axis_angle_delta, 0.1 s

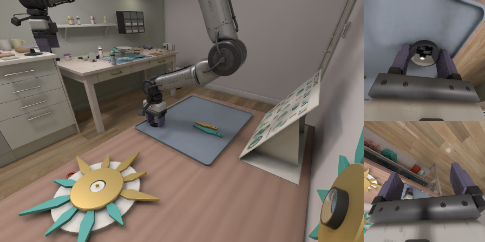R 553 -81 319, 0 0 -100, 0 -100 0, 94. L 132 147 20, 0 0 -100, 67 -74 0, 55. Base. Camera 188 863 451, -21 -83 -52, -97 23 2

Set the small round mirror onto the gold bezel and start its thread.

left position: 0.0 0.0 0.3; rotation: -0.50 -0.14 -0.86 0.1; gripper: 4.5
base: 0.0 0.0 0.0
